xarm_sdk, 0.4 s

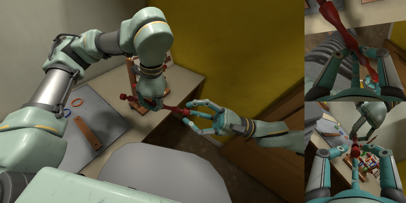R 346 -60 246, 13 99 -1, 96 -12 26, 42, tips 0 -28 146, 25 14 147, -26 15 147. L 352 70 237, 0 0 -100, 99 -14 0, 3, tips 0 17 145, 4 -1 146, -7 -1 145. Base. Head 12 48. Camera 102 15 554, 65 14 -75, 21 -98 0
right.set_servo_cartesian([345.5, -59.8, 246.1, 92.5, -75.1, 170.0])
right.set_gripper_position(250)
right.move_thumb(0.0, -28.2, 146.2)
right.move_index(25.4, 14.3, 146.9)
right.move_middle(-25.5, 14.7, 146.6)
left.set_servo_cartesian([351.8, 70.3, 236.5, 179.8, 0.0, 81.7])
left.set_gripper_position(17)
left.move_thumb(0.0, 17.0, 144.9)
left.move_index(4.2, -0.6, 145.9)
left.move_middle(-6.9, -1.3, 145.5)
base.move(0.0, 0.0, 0.0)
head.move(12.0, 48.0)

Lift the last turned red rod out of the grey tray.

right.set_servo_cartesian([345.1, -59.9, 248.8, 92.4, -75.1, 170.1])
right.move_thumb(0.0, -27.6, 146.2)
right.move_index(25.3, 14.2, 146.9)
right.move_middle(-25.5, 14.6, 146.6)
left.set_servo_cartesian([351.9, 70.4, 236.7, 179.7, 0.0, 81.7])
left.set_gripper_position(0)
left.move_thumb(0.0, 12.1, 143.3)
left.move_index(-7.2, 3.5, 139.8)
left.move_middle(3.7, 2.1, 139.7)
base.move(0.1, 0.0, 0.0)
head.move(11.9, 48.0)
